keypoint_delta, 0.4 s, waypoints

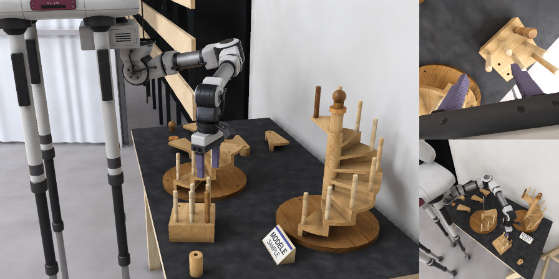R -6 561 1208, 0 100 0, -52 0 -85, 72. Base. Camera 746, 0 36 93, 100 0 0

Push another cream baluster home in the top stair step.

R500545501481499467521499531 B500500500
